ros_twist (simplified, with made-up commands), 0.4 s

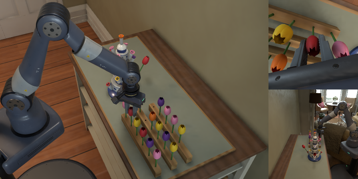R 374 -306 152, 0 0 -100, -20 98 0, 25. Base. Camera -223 -837 1075, 54 47 -70, 65 -76 0

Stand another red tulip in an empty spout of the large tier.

twist: {linear: {x: -0.014, y: 0.033, z: 0.164}, angular: {x: 0.00, y: -0.03, z: -0.02}}
gripper: {position: 0.021}
cmd_vel: {linear: {x: 0.000, y: 0.000}, angular: {z: 0.000}}
